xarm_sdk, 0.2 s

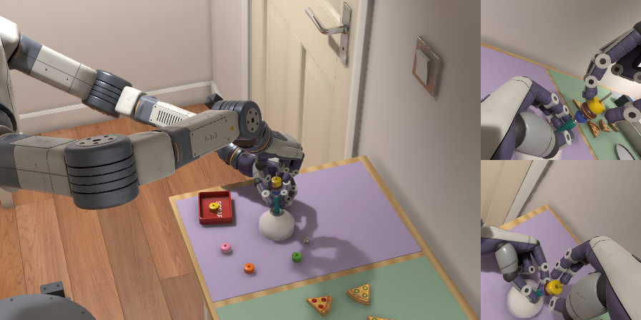R 597 -267 944, 0 0 -100, 95 30 0, 20, tips 15 28 125, 24 63 126, 6 64 126, -10 43 56, -22 42 51. L 602 -263 876, -20 -96 -21, -98 20 -1, 6, tips 15 -35 125, 24 -56 126, 6 -57 125, -10 -43 56, -22 -42 51. Camera 179 -1392 1973, 23 74 -63, 95 -30 -1
right.set_servo_cartesian([597.2, -267.5, 944.0, 180.0, 0.0, 107.4])
right.set_gripper_position(181)
right.move_thumb(14.8, 28.2, 124.6)
right.move_index(23.8, 63.1, 125.6)
right.move_middle(6.0, 64.1, 125.9)
right.move_ring(-10.4, 42.6, 56.3)
right.move_little(-21.9, 41.6, 51.3)
left.set_servo_cartesian([602.2, -262.7, 876.0, -178.3, -78.0, -103.3])
left.set_gripper_position(57)
left.move_thumb(15.0, -34.9, 124.6)
left.move_index(23.6, -55.7, 126.1)
left.move_middle(6.1, -57.0, 125.4)
left.move_ring(-10.4, -43.1, 55.7)
left.move_little(-21.9, -41.6, 50.9)

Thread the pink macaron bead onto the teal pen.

right.set_servo_cartesian([596.1, -267.3, 963.2, 180.0, 0.0, 107.4])
right.set_gripper_position(338)
right.move_thumb(14.8, 20.0, 124.1)
right.move_index(23.8, 73.0, 125.2)
right.move_middle(6.0, 73.3, 125.2)
right.move_ring(-10.4, 41.6, 60.2)
right.move_little(-21.9, 40.1, 54.9)
left.set_servo_cartesian([602.2, -262.8, 875.8, -178.4, -78.0, -103.2])
left.set_gripper_position(0)
left.move_thumb(17.7, -52.9, 118.6)
left.move_index(21.4, -45.3, 122.1)
left.move_middle(5.7, -50.9, 122.9)
left.move_ring(-10.6, -43.4, 55.5)
left.move_little(-21.5, -41.6, 50.9)
